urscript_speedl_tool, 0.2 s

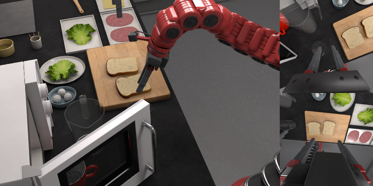R -123 788 1374, 0 100 0, -22 0 98, 80. L -51 920 1120, -40 92 1, 10 4 99, 34. Camera 1079, -4 65 76, 100 6 0

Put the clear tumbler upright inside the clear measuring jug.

speedl(in_tool([-0.001, -0.001, 0.070, 0.00, 0.00, 0.00]), a=5) # right
rq_move(0) # right
speedl(in_tool([-0.029, 0.002, 0.062, 0.00, 0.00, 0.00]), a=5) # left
rq_move(146) # left
